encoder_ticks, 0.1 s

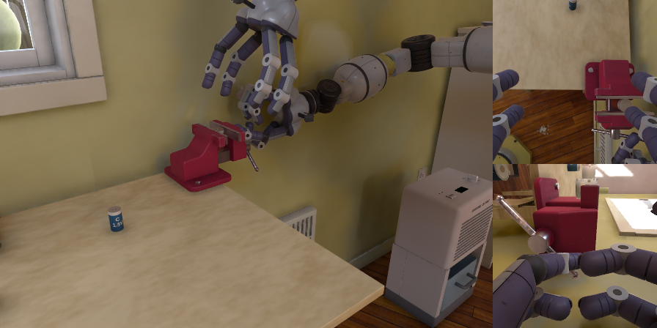R joints 83 36 -98 91 -37 -6 120, 951 -15 96, 63 76 -16, 9 13 99, 0, tips 2 4 233, 29 18 173, -29 18 173, -29 -18 173. L joints 119 10 -111 68 -84 93 18, 882 170 247, 29 35 -89, 82 -58 4, 163, tips 29 95 235, 29 -94 234, -29 -94 234, -29 94 234. Torso joints 535. Camera 579 1027 453, 29 -87 -39, -95 -32 -1
2989,2461,933,3082,1633,1976,3416,0,2,4,233,29,18,173,-29,18,173,-29,-18,173,3404,2157,784,2823,1088,3112,2248,163,29,95,235,29,-94,234,-29,-94,234,-29,94,234,535

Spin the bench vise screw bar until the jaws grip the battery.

2974,2461,948,3070,1625,1984,3413,0,0,-3,236,29,18,173,-29,18,173,-29,-18,173,3403,2156,784,2821,1088,3112,2246,164,29,94,235,29,-95,234,-29,-94,234,-29,95,234,535
